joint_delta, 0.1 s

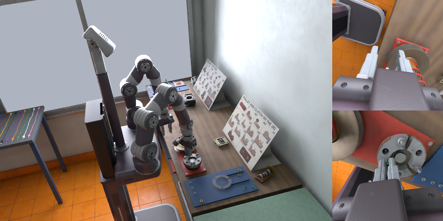R joints -34 16 38 107 0 19 -2, 319 -14 84, -1 0 -100, 59 -81 0, 8. L joints 0 -4 34 142 2 8 98, 233 189 130, 1 0 -100, 99 17 1, 39. Torso joints 695. Base. Camera 43 -1240 1188, 12 84 -53, 97 -21 -11

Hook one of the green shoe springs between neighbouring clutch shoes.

R499502501499500498491492 L500500500500501500499500 B500500500
